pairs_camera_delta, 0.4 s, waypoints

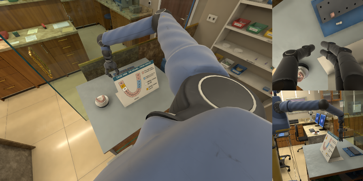R -229 -145 1039, 3 63 78, 100 -7 1, 16, tips 0 -20 177, 15 19 178, -15 19 178. Base. Head -45 52. Camera 1734, 0 -61 -79

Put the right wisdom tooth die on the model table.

position x=+39 y=-57 z=+71 rotation rx=+1.0 ry=+16.4 rz=+23.1 thumb thumb_x=+0 thumb_y=+0 thumb_z=+0 index index_x=+0 index_y=+0 index_z=+0 middle middle_x=+0 middle_y=+0 middle_z=+0 | base forward=+0 left=+0 turn_left=+0.0
